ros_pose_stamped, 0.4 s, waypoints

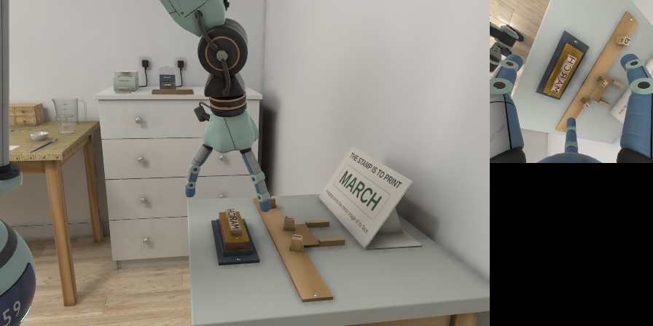R 359 211 117, 5 27 -96, 97 23 11, 142, tips 0 -81 146, 72 41 146, -72 41 146. Base. Camera 428 -441 351, -7 96 -28, 100 8 2
pose: {position: {x: 0.3587, y: 0.2115, z: 0.1166}, orientation: {x: -0.608, y: -0.782, z: -0.120, w: 0.064}}
gripper: {position: 0.1421}
thumb: {thumb_x: 0.0000, thumb_y: -0.0814, thumb_z: 0.1465}
index: {index_x: 0.0716, index_y: 0.0410, index_z: 0.1460}
middle: {middle_x: -0.0722, middle_y: 0.0414, middle_z: 0.1460}
base: {forward: 0.0000, left: 0.0000, turn_left: 0.000}

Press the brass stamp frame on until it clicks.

pose: {position: {x: 0.3508, y: 0.2107, z: 0.1520}, orientation: {x: -0.590, y: -0.757, z: -0.239, w: 0.147}}
thumb: {thumb_x: 0.0000, thumb_y: -0.0816, thumb_z: 0.1469}
index: {index_x: 0.0713, index_y: 0.0409, index_z: 0.1462}
middle: {middle_x: -0.0714, middle_y: 0.0411, middle_z: 0.1470}
base: {forward: -0.0001, left: 0.0000, turn_left: 0.000}
